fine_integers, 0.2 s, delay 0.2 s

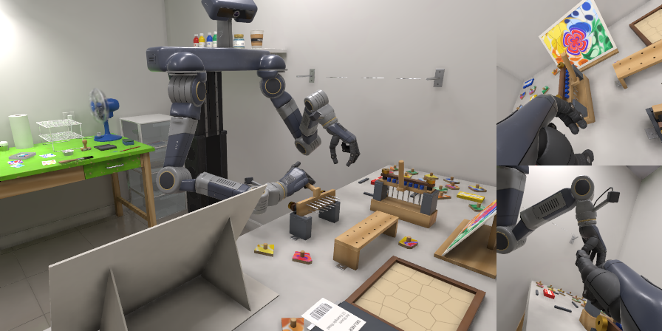R 377 57 108, -5 85 -53, 23 52 82, 0, tips 56 99 78, 22 49 64, 5 49 64, -12 45 62, -29 44 61. L 442 194 178, 0 0 -100, -96 -29 0, 31, tips 15 -24 124, 24 -70 126, 6 -70 125, -10 -40 66, -22 -39 59. Base. Camera 1007 -827 509, -69 66 -29, 70 72 -1
37732,5727,10814,-2678,-26044,-14405,0,5595,9920,7812,2235,4916,6392,527,4882,6442,-1202,4542,6238,-2900,4431,6128,44182,19391,17815,-25232,18705,7,3063,1537,-2399,12397,2398,-6972,12561,615,-6951,12504,-994,-4024,6608,-2158,-3944,5938,0,0,0

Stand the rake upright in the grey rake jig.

37735,5692,14086,-2677,-26100,-14417,0,5443,10034,7798,2335,4916,6192,527,4882,6142,-1202,4541,6038,-2904,4457,6078,44164,19379,17831,-25234,18707,1,3050,1526,-2423,12393,2398,-6982,12563,618,-6944,12507,-995,-4025,6620,-2136,-3942,5908,-3,-2,-1
